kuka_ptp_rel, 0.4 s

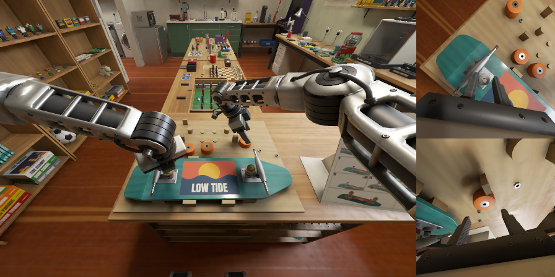R joints 92 4 -120 52 -89 95 -33, 543 -164 77, -6 -55 -84, 99 -17 3, 68. L joints 99 33 -109 129 -111 87 129, 370 131 113, 32 18 -93, 51 -86 1, 31. Torso joints 458. Base. Head 0 45. Camera 122 0 474, 71 0 -71, 0 -100 0

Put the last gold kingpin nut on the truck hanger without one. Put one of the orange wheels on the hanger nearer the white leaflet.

R: PTP_REL {A1 -1.05, A2 -1.73, A3 -0.51, A4 -3.61, A5 -0.41, A6 0.52, A7 -4.61}
L: PTP_REL {A1 4.92, A2 7.12, A3 1.32, A4 -9.76, A5 5.08, A6 -4.22, A7 -21.46}
L: GRIP(28.4)
SET_torso({t1 -1.1})
